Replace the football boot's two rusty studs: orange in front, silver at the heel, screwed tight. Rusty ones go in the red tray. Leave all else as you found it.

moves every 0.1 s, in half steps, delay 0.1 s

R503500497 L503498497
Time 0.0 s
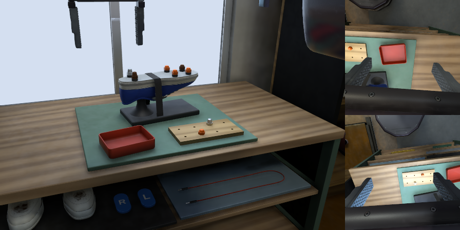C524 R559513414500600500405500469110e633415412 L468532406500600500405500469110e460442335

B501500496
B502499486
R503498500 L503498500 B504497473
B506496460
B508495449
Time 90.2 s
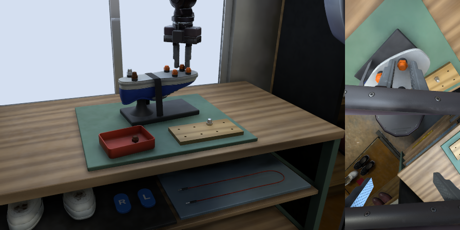C524 R611513428500600500404500528110e672415385 L508567499501600500598499481026e491457437

L501498496499384501500e487528498
L503498497501384501500
L500496497501384501500
L500496497500384500500e501506504
L503498497500384500500e506498506
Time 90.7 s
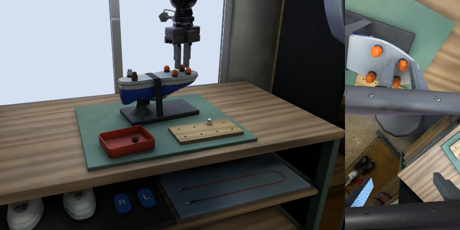C524 R611513428500600500404500527110e672415385 L508566499500600500569500572026e487462435

L503498497500384500500
L501498499500384500500e504500504
L500498497500384500500
L501496496500384500500e507494504
L500498494500384500500
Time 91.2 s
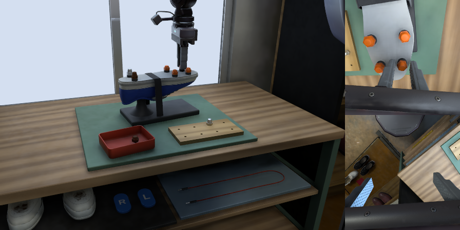C524 R611513428500600500404500528110e672415385 L508567499500600500455500589026e487462435

L501496499501384501500e507498507
L500498497500384500500
L503498497500394500500e507498507
L501500496500406500474
L501496499500440500500
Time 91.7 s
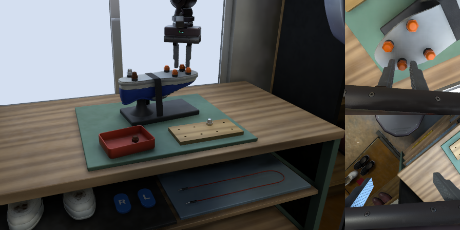C524 R611513428500600500404500528110e672415385 L508567499500600500400500504026e487462435

L500498497500476500500
L501498496500494500500
hold
hold
hold
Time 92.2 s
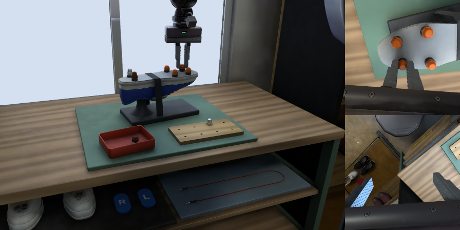C524 R611513428500600500404500528110e672415385 L508566499500600500401500485015e487463436

hold
L501498496500542500500
L501498496500586500500
L501498496500606500500
L500498497500614500500
L500498497500616500500
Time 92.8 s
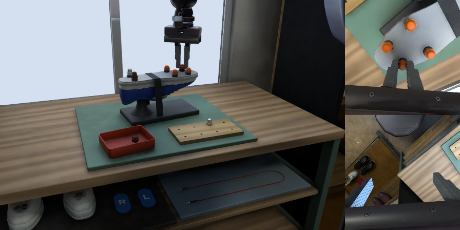C524 R611513428500600500404500527110e672415385 L508567499500600500407500537015e489460436

L500498497500616500500
L500498497501616501500
L500498497501616501500
L500498497500616500500
L500498497499616501500
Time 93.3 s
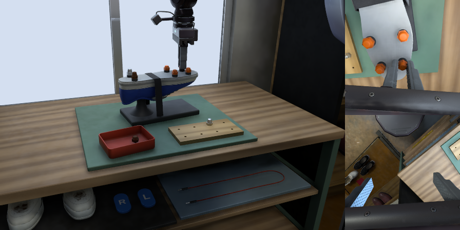C524 R611513428500600500404500528110e672415385 L508567499500600500493500600015e493453437

L500498497501616501500
L500498497501616501500
L499498499500616500500
L499498499500616500500e524490510
L500498497501616501500e510498504
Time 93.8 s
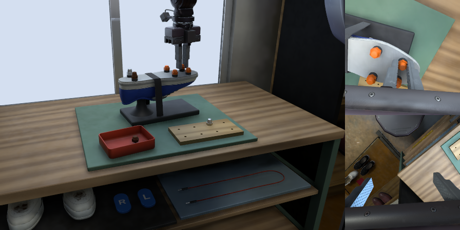C524 R611513428500600500404500527110e672415385 L508567499501600500586499550015e501446440

L500498497501616501500e504502504
L501498499500616500500e503504506
L501498499500616500500e501504504
L501498499500616500500e501504504
L501498499500618500500e503504503
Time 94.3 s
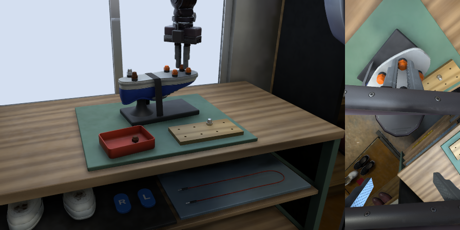C524 R611513428500600500404500527110e672415385 L508567499500600500583500445015e502445440

L501498499500618500500e503502503
L501498499500616500500e499504501
L500498497500608500500e504502504
L500498497500594500511
L500498497500558500500
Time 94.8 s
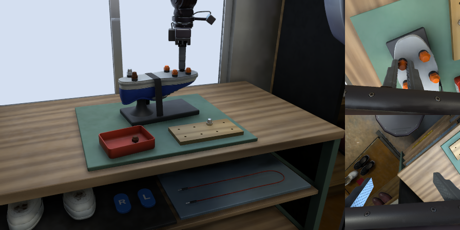C524 R611513428500600500404500527110e672415385 L508567499500600500480500402015e504445441

L500498497500520500500
hold
hold
hold
L503496497500492500500
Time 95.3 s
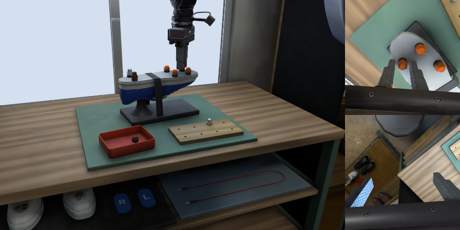C524 R611513428500600500404500528110e672415385 L508567499500600500463500407026e504444441

L503496497500460500500
L503498497500422500500
L501498496500398500500
L500498497500388500500
L500498497501384501500
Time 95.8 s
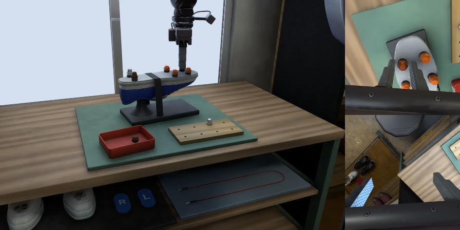C524 R611513428500600500404500528110e672415385 L508567499501600499525499403026e498449439

L501498496501384501500
L503498497500384500500
L503498497500384500500e477534497
L501498499500384500500
L500498497500384500500
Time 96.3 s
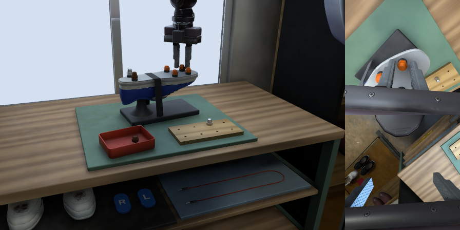C524 R611513428500600500404500528110e672415385 L508567499500600500595500470026e492455437

L501498496500384500500
L503496497501384501500
L503498497500384500500
L500498497500384500500
L500498497500384500500e501508504
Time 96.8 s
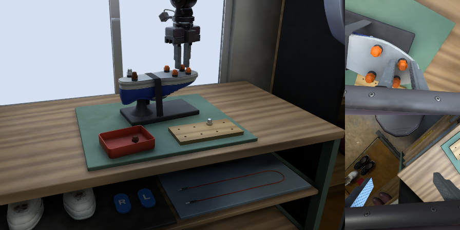C524 R611513428500600500404500527110e672415385 L508567499501600500560500580026e487462435

L501498499500384500500e507498507
L503498497500384500500
L501498496500384500500e506498506
L500498497500384500500
L501496499500384500500e507498507
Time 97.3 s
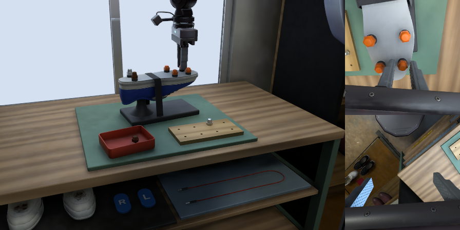C524 R611513428500600500404500528110e672415385 L508567499500600500455500589026e487462435

L501498496500384500500
L503496497500386500500e506500506
L500498497500392500500e510494507
L500496497500406500474
L501496496500442500500
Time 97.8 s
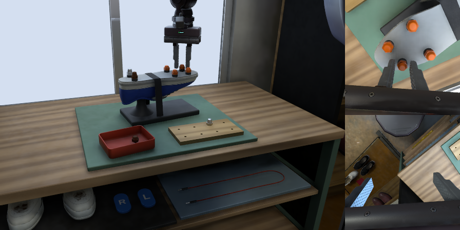C524 R611513428500600500404500527110e672415385 L508567499500600500401500513026e488462436

L500498497500476500500
L500498497500492500500
hold
hold
hold
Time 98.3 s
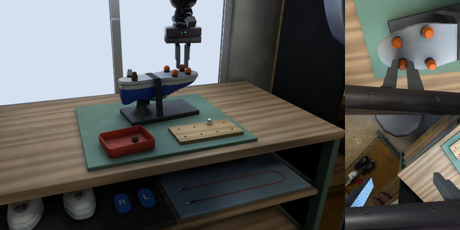C524 R611513428500600500404500528110e672415385 L508567499500600500401500485015e487463435

hold
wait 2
L501498496500532500500
L501498496500564500500
L501498496500586500500
L500498497500602500500
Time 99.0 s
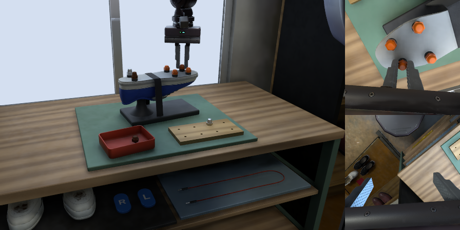C524 R611513428500600500404500528110e672415385 L508567499500600500402500517015e488461436

L500498497500608500500
L500498497501608501500
L500498497501606501500
L500498497500608500500
L500498497500608500500e529472513
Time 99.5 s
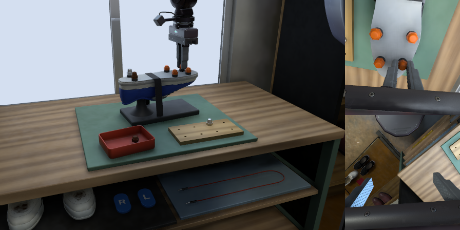C524 R611513428500600500404500527110e672415385 L508567499500600500474500597015e493454437

L500498497501608501500
L500498497501608501500
L500498497500606500500
L500498497500606500500
L500498497501608501500e522488512
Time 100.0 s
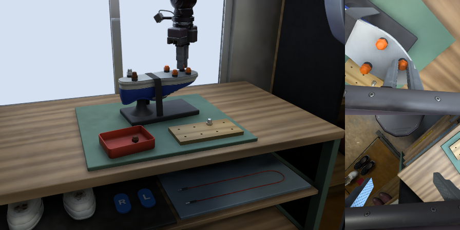C524 R611513428500600500404500528110e672415385 L508567499501600500570499572015e500447440

L500498497501608501500e510500507
L500498497500608500500e503506506
L500498497500608500500e506504506
L500498497500608500500e507502507
L500498497500608500500e506502506
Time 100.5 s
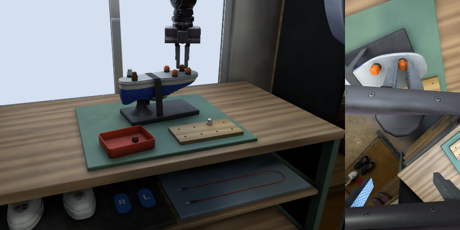C524 R611513428500600500404500527110e672415385 L508567499501600500599499486015e501446440

L501498499500608500500e501506504
L501498499501608501500e501506504
L501498499500606500500e506502506
L500498497500592500500e506502506
L500498497500578500500e500504503
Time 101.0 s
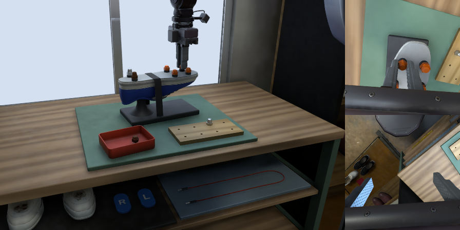C524 R611513428500600500404500527110e672415385 L508567499500600500534500406015e502446440

L500498497500562500500e499508504
L500498497500552500500
L500498497501548501500e508498506
L500498497501546501500e501504504
L500498497500546500500
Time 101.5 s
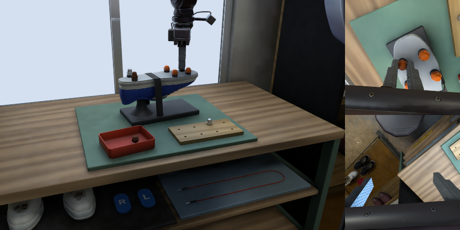C524 R611513428500600500404500528110e672415385 L508567499500600500482500402015e501446440

L500498497500546500500
L500498497500546500500
L500498497500544500500
L500498497501528501500
hold
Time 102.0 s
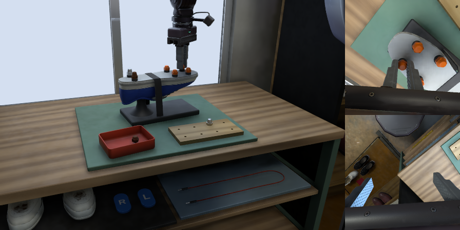C524 R611513428500600500404500528110e672415385 L508567499500600500446500416015e505444441

hold
L500498497500498500511
hold
hold
hold
L503498497500494500500
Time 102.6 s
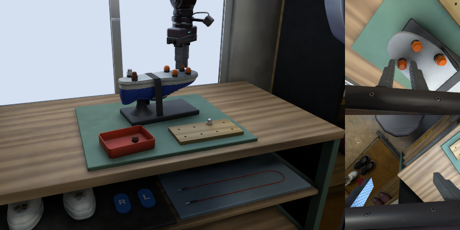C524 R611513428500600500404500527110e672415385 L508567499500600500446500416026e505444441

L503496497500460500500
L503496497500422500500e475522497
L503498497500398500500
L500498497500388500500
L500498497501386501500
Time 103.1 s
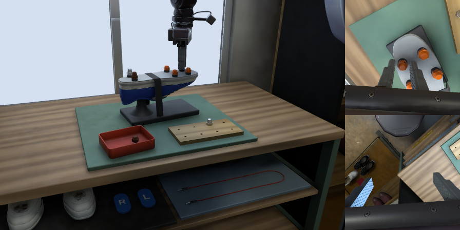C524 R611513428500600500404500528110e672415385 L508567499501600500506499400026e498449439

L503498497500384500500
L503498497500384500500
L501498496500384500500e479532495
L500498497500384500500
L501496499500384500500
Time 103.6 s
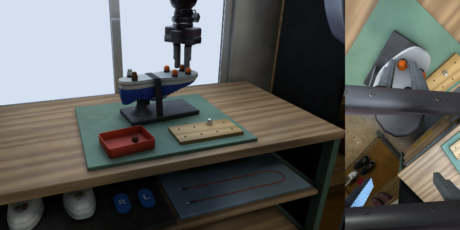C524 R611513428500600500404500528110e672415385 L508567499500600500587499451026e492455437

L501496499501384501500
L501498496500384500500
L501498496500384500500
L501498499499384501500
L503498497500384500500
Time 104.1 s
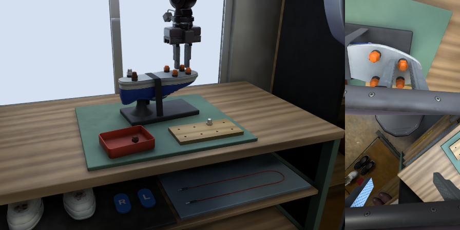C524 R611513428500600500404500528110e672415385 L508567499500600500575500566026e488462436

L501498496500384500500e504498504
L500498497500384500500
L501496499501384501500e506498506
L501498496500384500500
L501498499500384500500e506500506
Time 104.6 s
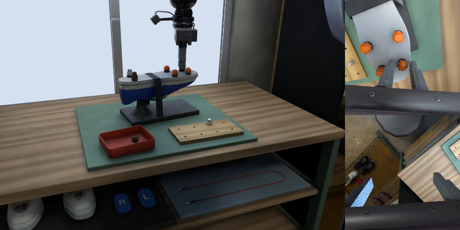C524 R611513428500600500404500527110e672415385 L508567499500600500474500597026e487462435

L500500497500384500500e507498507
L503496497500386500500e506498506
L501496496500392500500e507494504
L500498497500406500474
L500498497500442500500
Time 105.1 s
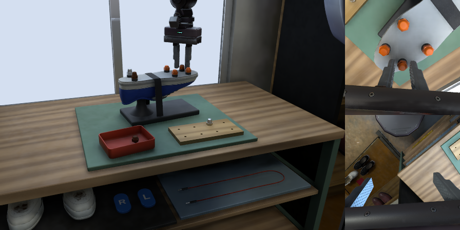C524 R611513428500600500404500527110e672415385 L508567499500600500405500532026e488462436

L501498496500476500500
hold
hold
hold
hold
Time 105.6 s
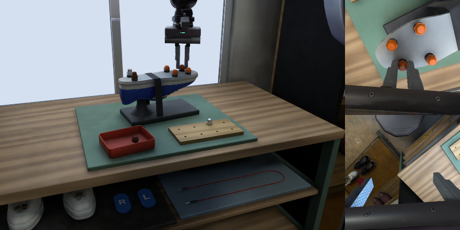C524 R611513428500600500404500528110e672415385 L508567499500600500400500505015e487462436

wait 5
L501496496
hold
L501496496500498500500
hold
L501496496500504500500
L501496496500522500500
L501496496500540500500
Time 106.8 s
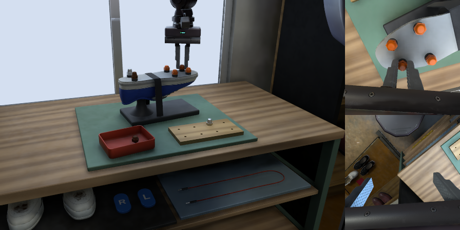C524 R611513428500600500404500528110e672415385 L508567499500600500400500509015e487462435

L501496496500548500500
L501496496500550500500
L501496496500550500500
L501496496500550500500
L501496496500550500500
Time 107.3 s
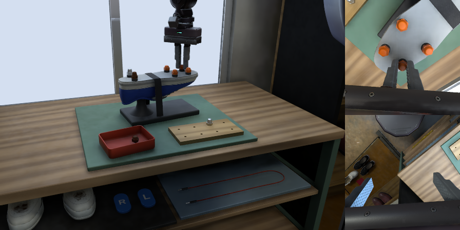C524 R611513428500600500404500527110e672415385 L508567499500600500415500552015e489459436

L501496496500550500500
L501496496500550500500
L501496496500550500500
L501496496500550500500
L501496496500550500500
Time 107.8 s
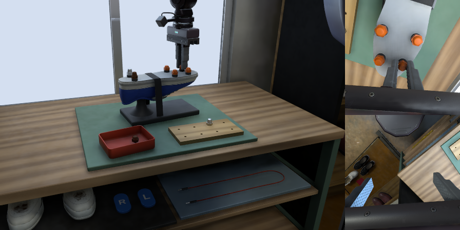C524 R611513428500600500404500528110e672415385 L508567499500600500445500584015e490457436

L501496496500550500500
L501496496500548500500
L501496496500534500500
L501496496500522500500
L501496496500518500500
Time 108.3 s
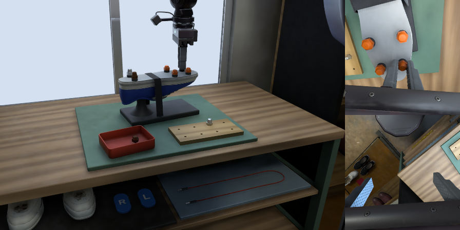C524 R611513428500600500404500527110e672415385 L508567499500600500488500599015e493454437

L501496496500516500500
L501496496500516500500
L501496496500518500500
L501496496500530500500
L501496496500544500500
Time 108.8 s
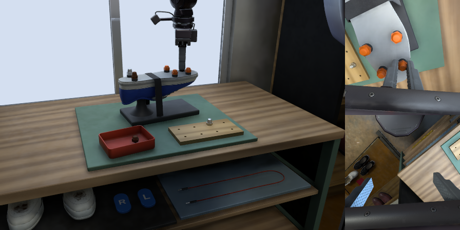C524 R611513428500600500404500528110e672415385 L508567499500600500506500600015e494453438

L501496496500548500500
L501496496500550500500
L501496496500550500500
L501496496500550500500
L501496496500550500500
